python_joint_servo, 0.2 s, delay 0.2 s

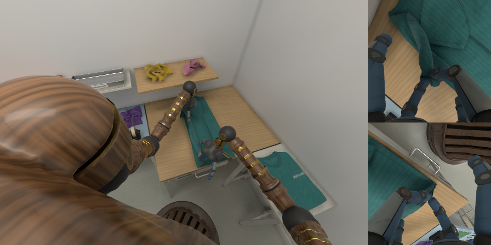R joints 21 36 -83 100 54 -95 -65, 452 141 866, -24 22 -95, -70 64 32, 0, tips 0 -10 174, 116 0 177, 0 8 173, -115 0 177. L joints 45 28 -41 92 7 -103 133, 711 459 905, 16 20 -97, 72 -69 -2, 1, tips 0 12 176, 115 0 178, -1 -9 174, -115 0 177. Torso joints 461. Base. Head 35 52. Camera 98 46 1699, 50 35 -79, 57 -82 0
right.servo_j([0.360, 0.634, -1.443, 1.740, 0.945, -1.651, -1.143])
right.gripper.move(0.000)
right.move_thumb(0.000, -0.010, 0.174)
right.move_index(0.116, 0.000, 0.177)
right.move_middle(0.000, 0.008, 0.173)
right.move_ring(-0.115, 0.000, 0.177)
left.servo_j([0.792, 0.485, -0.723, 1.613, 0.131, -1.795, 2.316])
left.gripper.move(0.001)
left.move_thumb(0.000, 0.012, 0.176)
left.move_index(0.115, 0.000, 0.178)
left.move_middle(-0.001, -0.009, 0.174)
left.move_ring(-0.115, 0.000, 0.177)
torso.move(0.461)
base.move(0.000, 0.000, 0.000)
head.move(0.610, 0.909)

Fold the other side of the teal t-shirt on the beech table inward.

right.servo_j([0.409, 0.615, -1.433, 1.707, 0.963, -1.622, -1.184])
right.move_thumb(0.000, 0.007, 0.162)
right.move_middle(0.000, -0.017, 0.154)
left.servo_j([0.742, 0.522, -0.738, 1.531, 0.160, -1.741, 2.295])
left.gripper.move(0.000)
left.move_thumb(0.000, 0.004, 0.172)
left.move_index(0.116, 0.000, 0.178)
left.move_middle(0.000, 0.002, 0.168)
left.move_ring(-0.114, 0.000, 0.177)
